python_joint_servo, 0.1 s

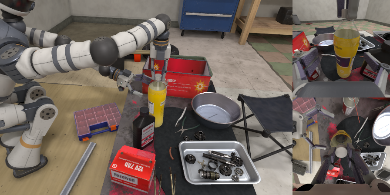R joints 156 47 77 58 -80 -97 141, 607 -394 510, 0 0 -100, 76 -65 1, 31. L joints 120 -21 75 49 -13 14 -80, 593 -335 413, 50 -83 -26, -85 -52 0, 120. Torso joints 20. Camera 71 -919 955, 53 59 -61, 76 -65 3
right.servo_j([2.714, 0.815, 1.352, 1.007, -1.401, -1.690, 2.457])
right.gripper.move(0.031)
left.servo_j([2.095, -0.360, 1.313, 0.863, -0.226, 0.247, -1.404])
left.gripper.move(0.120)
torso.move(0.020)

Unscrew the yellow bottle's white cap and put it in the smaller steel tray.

right.servo_j([2.729, 0.810, 1.352, 1.003, -1.397, -1.704, 2.458])
right.gripper.move(0.001)
left.servo_j([2.099, -0.358, 1.312, 0.863, -0.223, 0.244, -1.403])
